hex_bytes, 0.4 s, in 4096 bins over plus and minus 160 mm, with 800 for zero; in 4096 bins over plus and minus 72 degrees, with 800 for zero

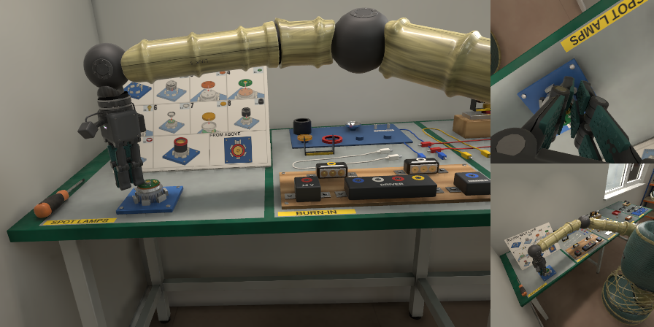R -268 301 754, 0 100 0, -63 0 78, 8. Base. Camera 367, -3 35 93, 100 7 0

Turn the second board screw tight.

7C38B17F78067FCC93F3A8018007FF
